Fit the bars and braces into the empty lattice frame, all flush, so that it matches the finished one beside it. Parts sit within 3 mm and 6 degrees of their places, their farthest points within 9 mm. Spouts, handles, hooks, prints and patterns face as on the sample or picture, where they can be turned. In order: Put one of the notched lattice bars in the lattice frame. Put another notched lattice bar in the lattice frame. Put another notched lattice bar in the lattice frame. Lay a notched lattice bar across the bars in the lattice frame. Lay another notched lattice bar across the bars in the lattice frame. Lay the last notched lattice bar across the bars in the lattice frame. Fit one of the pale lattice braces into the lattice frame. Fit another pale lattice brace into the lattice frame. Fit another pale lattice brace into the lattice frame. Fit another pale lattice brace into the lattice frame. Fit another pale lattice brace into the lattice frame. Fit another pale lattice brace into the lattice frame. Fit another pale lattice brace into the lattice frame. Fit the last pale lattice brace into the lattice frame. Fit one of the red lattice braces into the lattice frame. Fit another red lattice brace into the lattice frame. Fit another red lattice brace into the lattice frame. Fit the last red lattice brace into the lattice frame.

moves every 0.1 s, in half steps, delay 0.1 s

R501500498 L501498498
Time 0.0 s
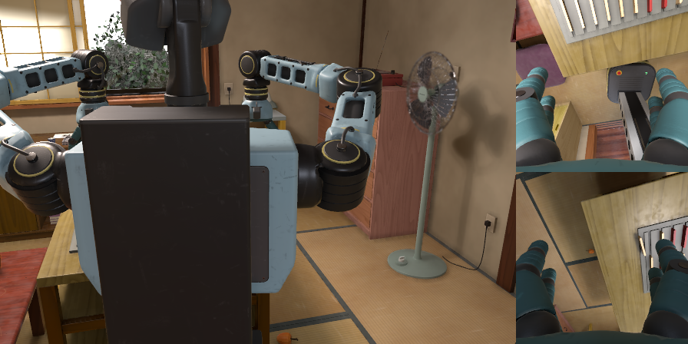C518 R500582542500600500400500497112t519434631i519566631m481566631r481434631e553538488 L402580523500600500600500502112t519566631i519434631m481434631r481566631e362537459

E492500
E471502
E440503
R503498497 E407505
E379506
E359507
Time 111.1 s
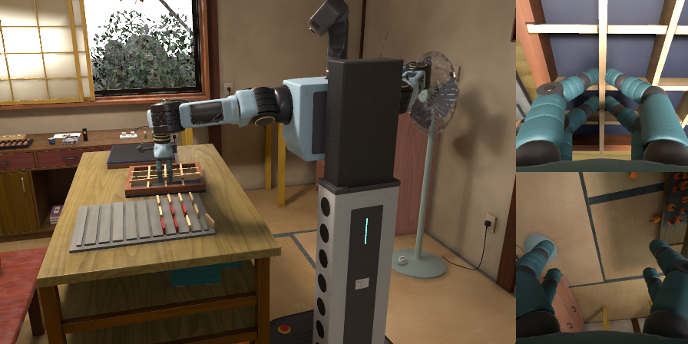C518 R582610718500600500400500491102t518441631i519559631m481559631r481441631e651551684 L415638649500600500480500598000t519508630i519492631m481492630r481508630e436568577

L504522499497500507500
L504526499498500509500
L504524499498500509500
L504518499
Li500542462m500540466r500461469
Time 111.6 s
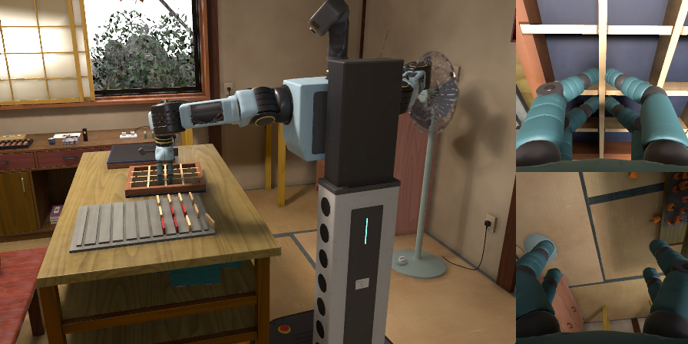C518 R582610718500600500400500491102t518441631i519559631m481559631r481441631e651551684 L415640649496600499480500598000t519508630i519492631m481492630r481508630e436568577

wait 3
L503506497t500485492i500525484m500523486r500477487
L503504497t500499500i500499500m500499500r500499500
L502498498t500502500i500498500m500498500r500502500
L502492498498500502500t500504500i500496500m500496500r500504500
L502480498t500510500i500490500m500491500r500510500
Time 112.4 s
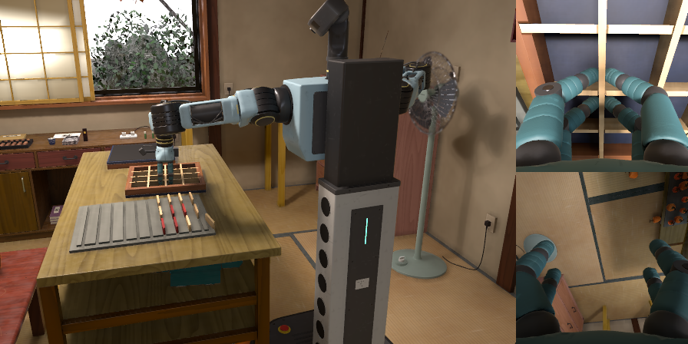C518 R582611718500600500400500491102t518441631i519559631m481559631r481441631e651551684 L415641649496600499480500598005t519510630i519489631m481490631r481510631e436568577

L502468500t500511501i500489500m500490500r500511500
L502450500t500507501i500493500m500493500r500508500
L502438500
L502436500r500501500
L502442498
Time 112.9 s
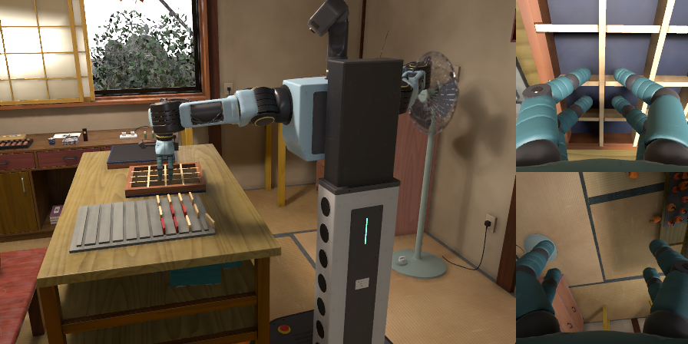C518 R582610718500600500400500491102t518441631i519559631m481559631r481441631e651551684 L415632649495600499480500598024t519520631i519480631m481480630r481521631e436566576

L502460498
hold
L502492500
hold
hold
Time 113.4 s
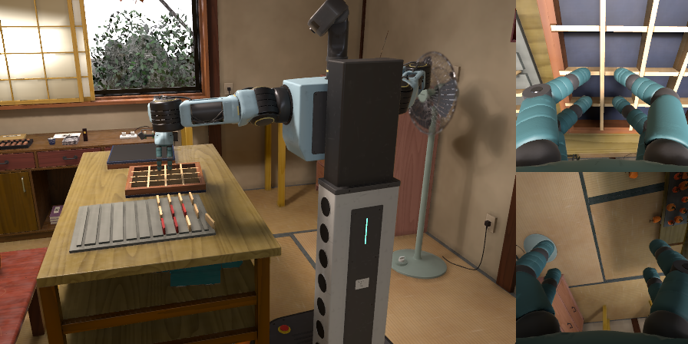C518 R582610718500600500400500491102t518441631i519559631m481559631r481441631e651551684 L415626649495600499480500598024t519520631i519480631m481480630r481521631e436565575

B500500502
B499499510
B497497521
B495495532
B494494541
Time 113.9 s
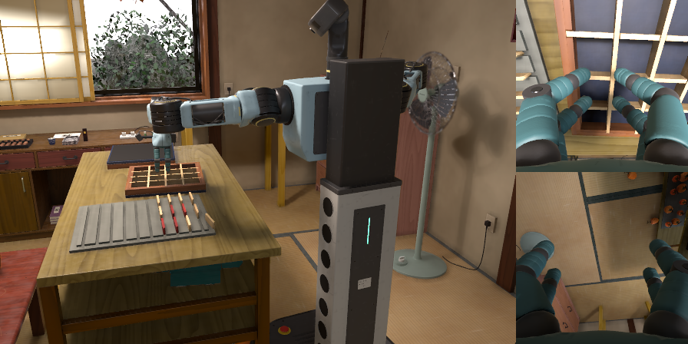C518 R576611718500600500401500486102t518441631i519559631m481559631r481441631e647551688 L413626640495600498474501597024t519520631i519480631m481480630r481521631e438565567

B493493550
B491492559
B490491566
B490490572
B490489576
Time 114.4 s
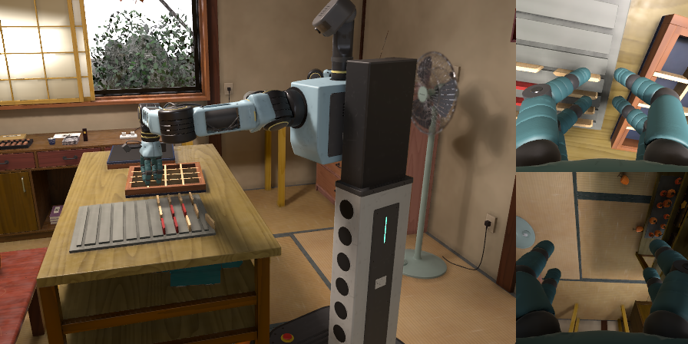C518 R553610715500600500407500464102t518441631i519559631m481559631r481441631e629551702 L412626602496600497453500588024t519520631i519480631m481480630r481521631e453565537

B489489579
B489489580
B489489580
B489489578
B490490574
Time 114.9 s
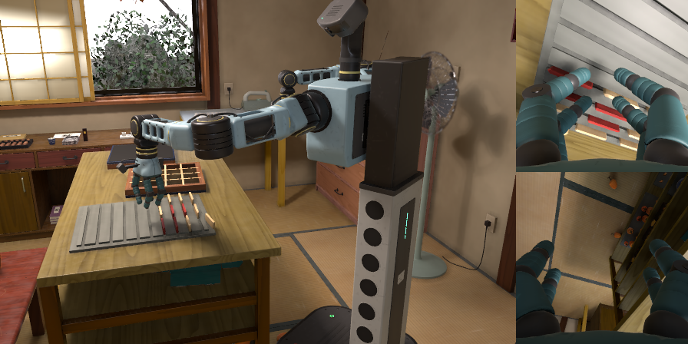C518 R525610703500600500422500438102t518441631i519559631m481559631r481441631e601551713 L423626553497600496429500571024t519520631i519480631m481480630r481521631e481565503

B490490569
B491491563
B492492556
B494494548
B495495538
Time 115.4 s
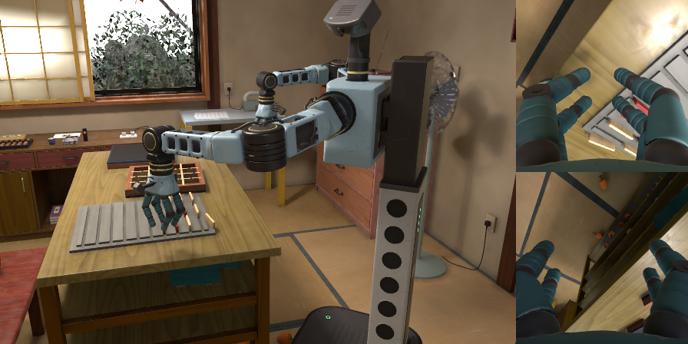C518 R506610688500600500438500422102t518441631i519559631m481559631r481441631e578551715 L441626520498600496415500553024t519520631i519480631m481480630r481521631e509565484

B496497527
B497498517
B499499508
B500499508
B501497518
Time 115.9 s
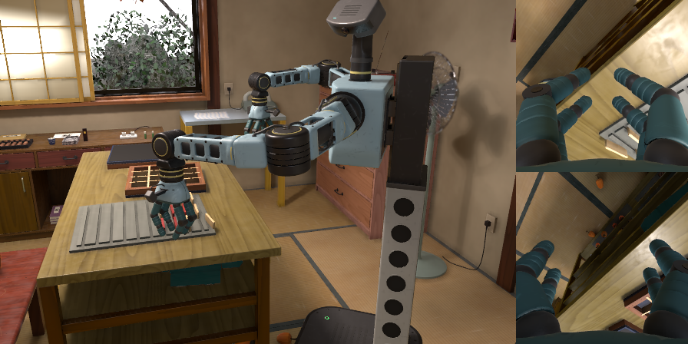C518 R501610684500600500443500418102t518441631i519559631m481559631r481441631e571551715 L448626511498600495412500547024t519520631i519480631m481480630r481521631e517565480

B503495532
B504494544
B504493555
B504492564
B505491570
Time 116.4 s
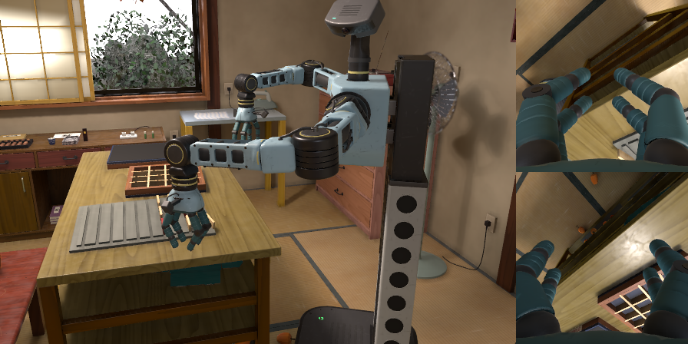C518 R485611671500600500458500409102t518441631i519559631m481559631r481441631e549551714 L462626492499600495405500531024t519520631i519480631m481480630r481521631e537565473

B506490574
B507489576
B506490576
B506490574
B505491570
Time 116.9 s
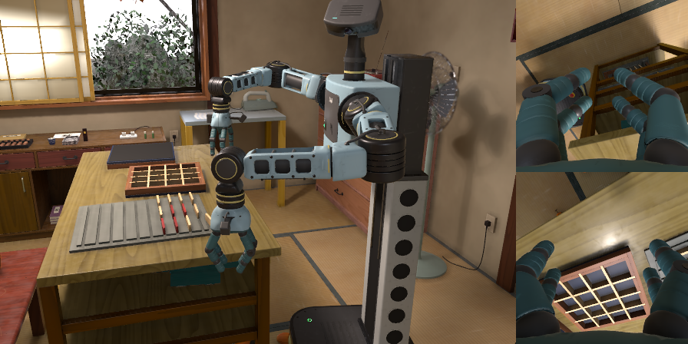C518 R465611645500600500485500401102t518441631i519559631m481559631r481441631e514551704 L493626467500600495400500504024t519520631i519480631m481480630r481521631e569565469

B505492563
B504493554
B503494543
B502496531
B502498519
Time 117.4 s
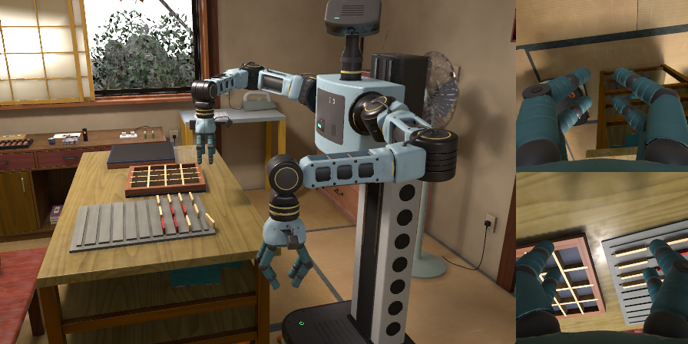C518 R456611625500600500504500400102t518441631i519559631m481559631r481441631e493551692 L516626455501600495401500485024t519520631i519480631m481480630r481521631e591565472

hold
B500499502
B500499502
B500499504
B500499506
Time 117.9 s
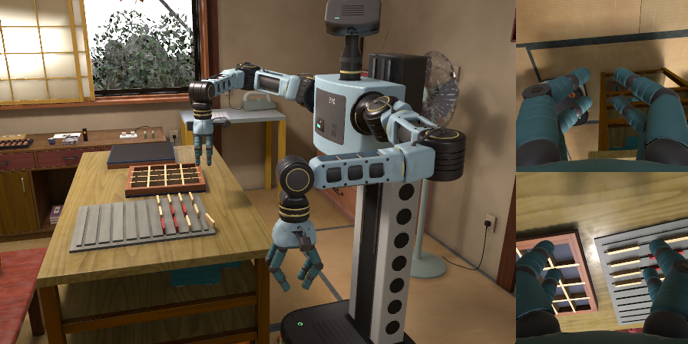C518 R455610623500600500506500400102t518441631i519559631m481559631r481441631e491551691 L519626454501600495401500483024t519520631i519480631m481480630r481521631e593565472

B501499508
B501499509
B501499510
B501498512
B501498514
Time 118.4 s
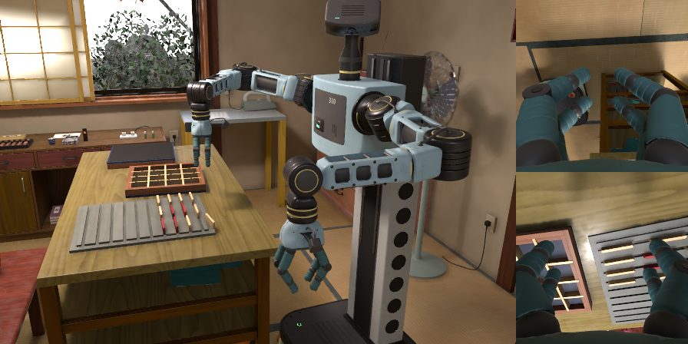C518 R454610619500600500509500400102t518441631i519559631m481559631r481441631e487551688 L524626452501600495402500479024t519520631i519480631m481480630r481521631e597565473

B501498515
B501498515
B501498516
B501498517
B501498517
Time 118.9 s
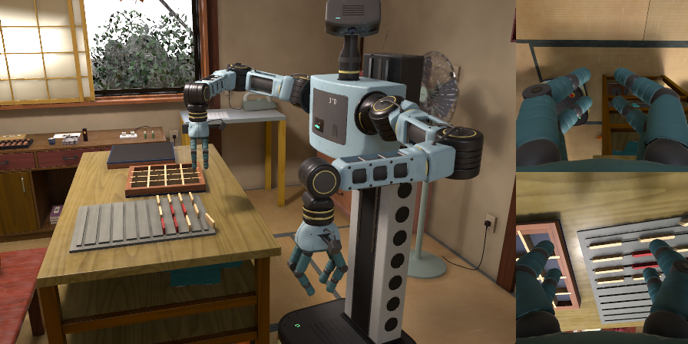C518 R452610612500600500515500401102t518441631i519559631m481559631r481441631e481551683 L532626450502600495404500474024t519520631i519480631m481480630r481521631e604565475

B501497517
B501497518
B502498518
B502498517
B501498517
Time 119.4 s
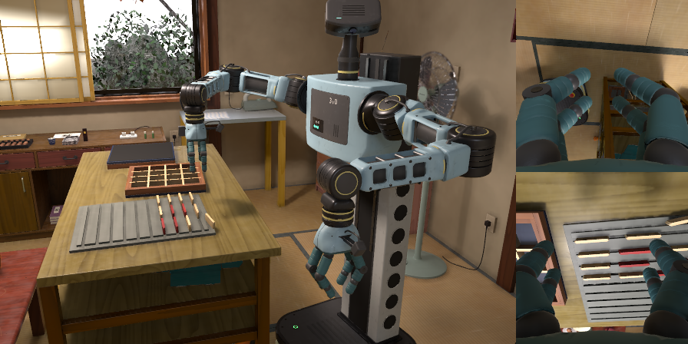C518 R451610604500600500522500402102t518441631i519559631m481559631r481441631e475551677 L541626448502600495405500467024t519520631i519480631m481480630r481521631e611565478

B501498517
B501498516
B501498515
B501498514
B501498513
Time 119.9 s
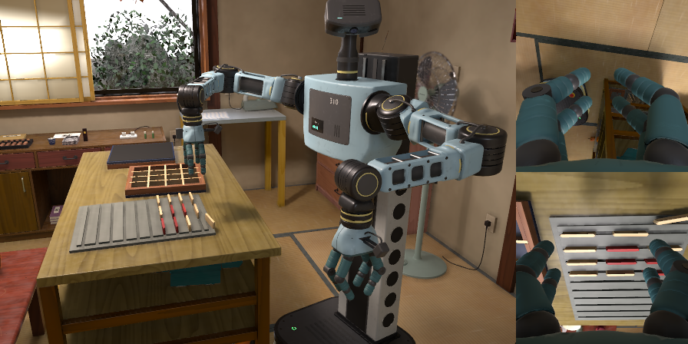C518 R450610597500600500527500404102t518441631i519559631m481559631r481441631e470551671 L549626447502600495408500462024t519520631i519480631m481480630r481521631e617565481

B501498511
B501498510
B500499509
B500499507
B500499505
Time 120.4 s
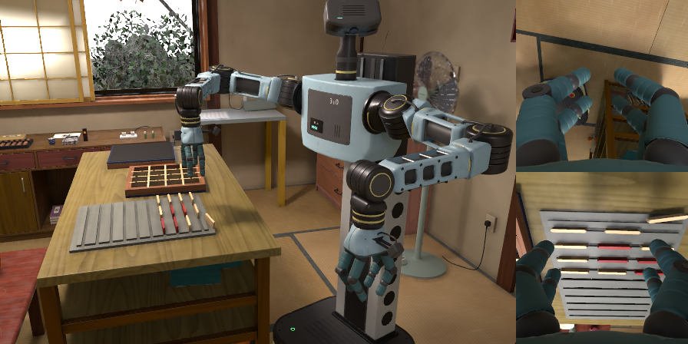C518 R449611593500600500531500405102t518441631i519559631m481559631r481441631e467551668 L554626446502600496409500459024t519520631i519480631m481480630r481521631e621565483

B501500504
hold
hold
B500499501
hold
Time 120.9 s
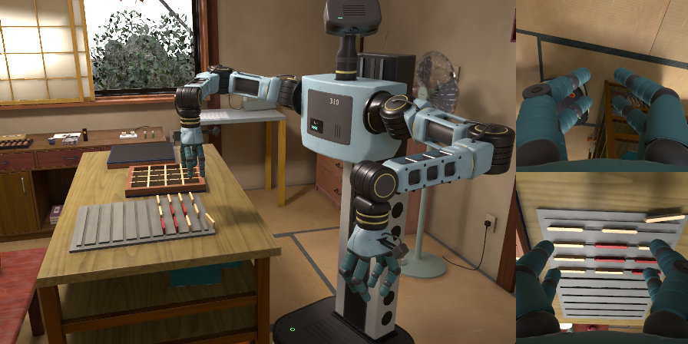C518 R449610592500600500532500405102t518441631i519559631m481559631r481441631e466551667 L555626446503600496409500458024t519520631i519480631m481480630r481521631e622565483

B500500502
B500500502
B500500503
B500499504
B500499505
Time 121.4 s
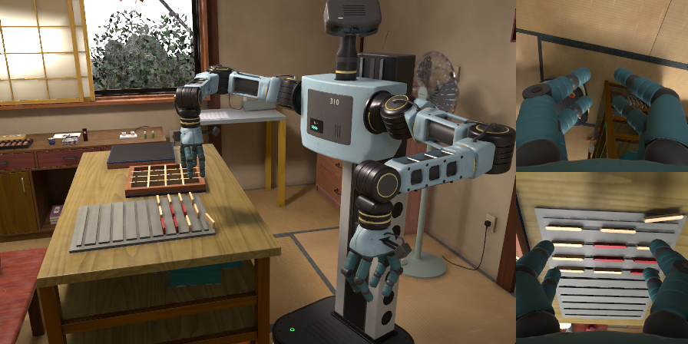C518 R449610591500600500533500405102t518441631i519559631m481559631r481441631e465551666 L557626446503600496410500457024t519520631i519480631m481480630r481521631e623565484

B500499505
B501499506
B501499506
B501499507
B500499507
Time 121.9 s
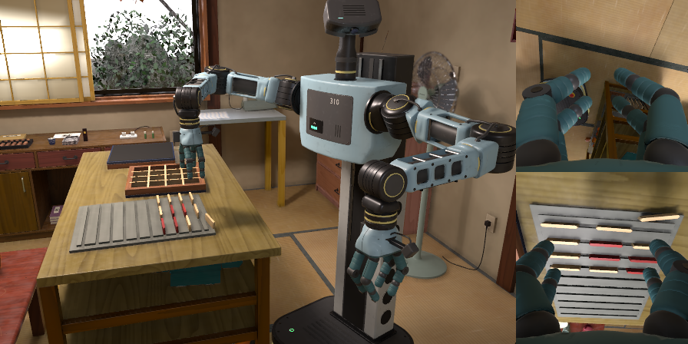C518 R449611588500600500535500406102t518441631i519559631m481559631r481441631e463551664 L559626446503600496411500455024t519520631i519480631m481480630r481521631e625565485

B500499508
B500499508
B501499508
B501499508
B501499508
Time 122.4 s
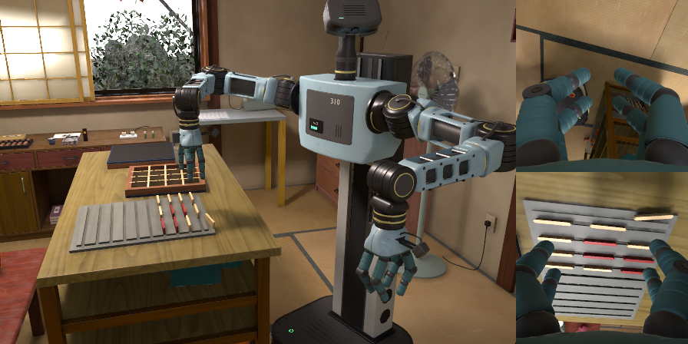C518 R449610585500600500538500407102t518441631i519559631m481559631r481441631e461551661 L564626446503600496412500452024t519520631i519480631m481480630r481521631e628565487

B500499509
B500499509
B501499509
B501499509
B501499509
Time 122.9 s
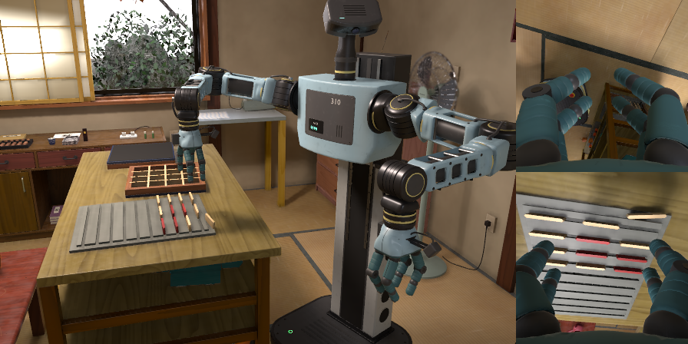C518 R449610581500600500541500409102t518441631i519559631m481559631r481441631e459551657 L569626446503600496414500449024t519520631i519480631m481480630r481521631e632565489

B501499509
B501498509
B500498508
B500500500
hold
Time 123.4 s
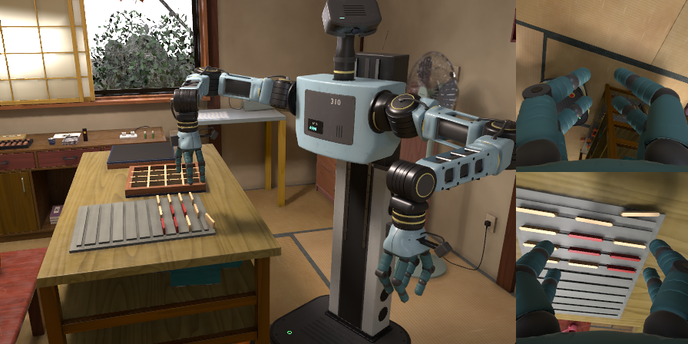C518 R449610578500600500543500410102t518441631i519559631m481559631r481441631e457551654 L572626446503600496415500447024t519520631i519480631m481480630r481521631e634565491

hold
hold
hold
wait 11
B500500499
B500501495
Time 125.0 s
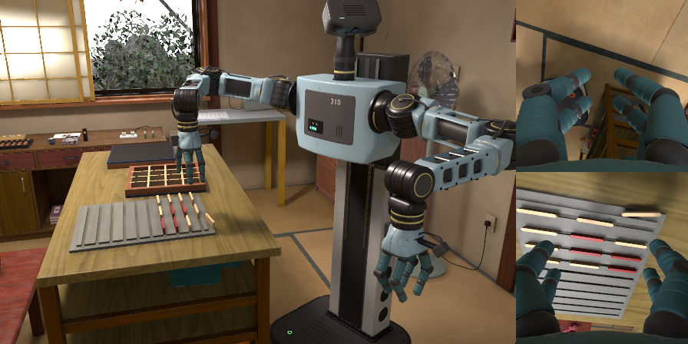C518 R449610579500600500542500409102t518441631i519559631m481559631r481441631e457551655 L571626446503600496415500448024t519520631i519480631m481480630r481521631e633565490

B499501492
B499501491
B500500500
E493500
E475501
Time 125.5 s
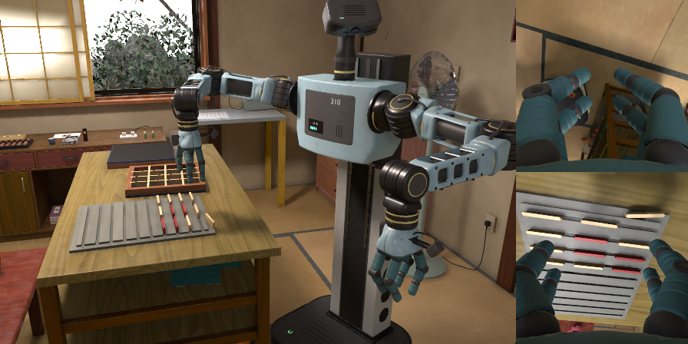C518 R449610580500600500541500409102t518441631i519559631m481559631r481441631e458551656 L570626446503600496414500449024t519520631i519480631m481480630r481521631e632565489

E448501
E417502
E389502
E365503
E347503
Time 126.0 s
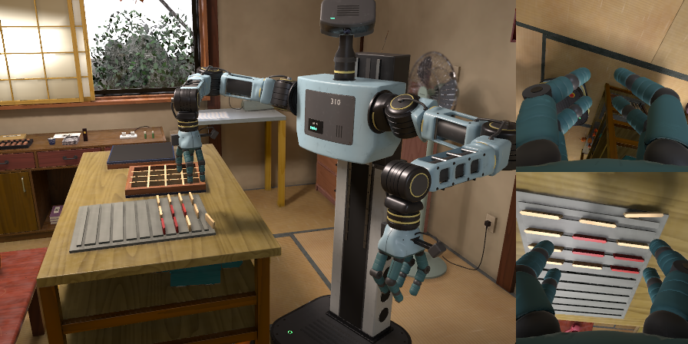C518 R449610580500600500541500409102t518441631i519559631m481559631r481441631e458551656 L570626446503600496414500449024t519520631i519480631m481480630r481521631e632565489

E336503
E333503
E337503
E349503
E368503
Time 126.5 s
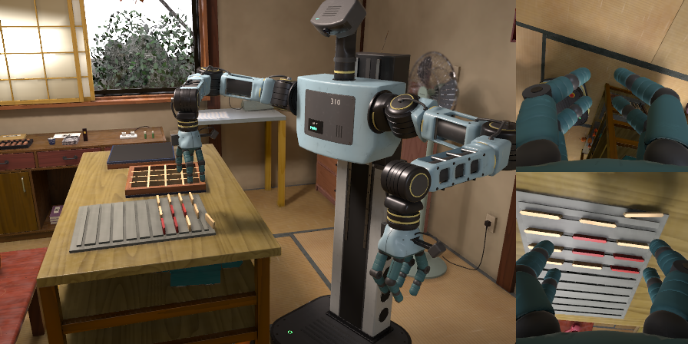C518 R449610580500600500541500409102t518441631i519559631m481559631r481441631e458551656 L570626446503600496414500449024t519520631i519480631m481480630r481521631e632565489

E392502
E422502
E454501
hold
hold
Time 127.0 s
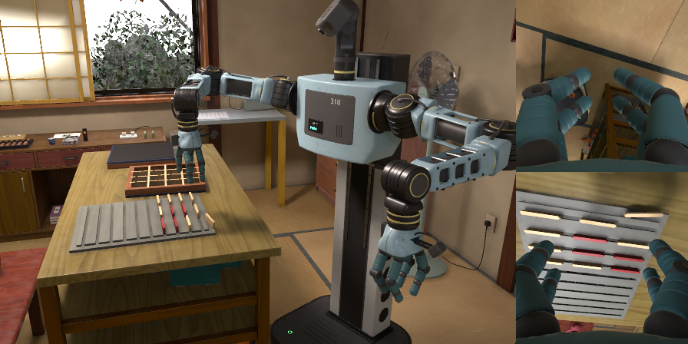C518 R449610580500600500541500409102t518441631i519559631m481559631r481441631e458551656 L570626446503600496414500449024t519520631i519480631m481480630r481521631e632565489

hold
hold
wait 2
R498502504500508500500t500506500i500494500m500494500r500506500
R496504508500516500500t500512500i500488500m500488500r500512500
R491506512500526500500t500512500r500512500
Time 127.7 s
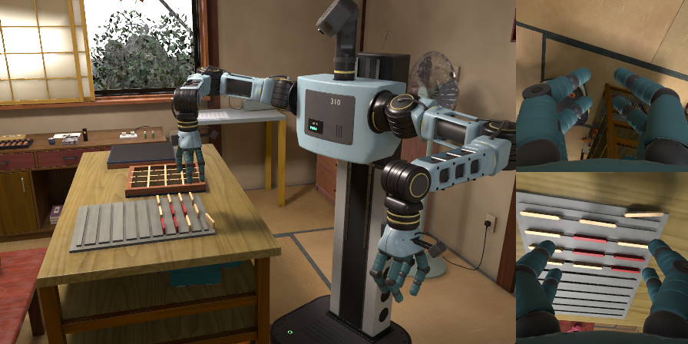C518 R449611580500600500538500408091t518447631i519554631m481554631r481446631e458551656 L570626446503600496414500449024t519520631i519480631m481480630r481521631e632565489

R489510517500534500500t500512500i500489500m500489500r500512500
R483514521500542500500t500512500i500489500m500489500r500512500
R481516525500546500500t500512500i500489500m500489500r500512500
R477518529500546500500t500512500i500489500m500489500r500512500
R477518529500546500500t500512500i500488500m500488500r500512500
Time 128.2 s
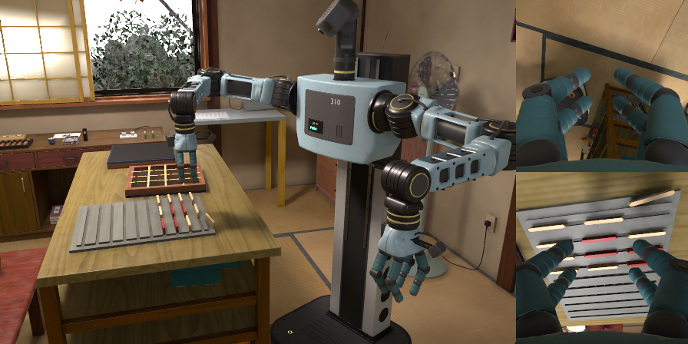C518 R446614584500600500510500401056t518466631i519538631m481538631r481463631e459553660 L570626446503600496414500449024t519520631i519480631m481480630r481521631e632565489

R477518529500546500500t500512500i500488500m500488500r500512500
R479518527500546500500t500510500i500488500m500488500r500512500
R477518527498546500500t500505500i500489500m500489500r500506500
R477518527498548502500t500503500i500494500m500494500r500506500e505504514
R477518529500548502500t500503499i500496499m500496499r500505499e505504514
